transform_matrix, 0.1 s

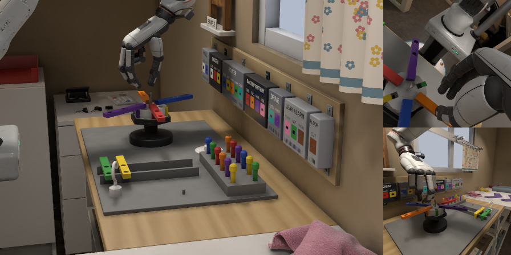R 563 107 180, 2 3 -100, -99 -10 -3, 23, tips 21 44 177, 34 88 178, 9 89 178, -14 58 85, -31 56 78. Base. Camera 243 -1760 583, 23 93 -28, 97 -24 0
matrix: 0.099 -0.995 0.025 0.563 -0.995 -0.098 0.034 0.107 -0.032 -0.028 -0.999 0.180; gripper: 0.023; thumb: 0.021 0.044 0.177; index: 0.034 0.088 0.178; middle: 0.009 0.089 0.178; ring: -0.014 0.058 0.085; little: -0.031 0.056 0.078
base: 0.000 0.000 0.000

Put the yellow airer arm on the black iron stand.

matrix: 0.259 -0.966 0.020 0.556 -0.966 -0.259 0.019 0.088 -0.013 -0.024 -1.000 0.186; thumb: 0.021 0.045 0.177; ring: -0.014 0.057 0.091; little: -0.030 0.056 0.080
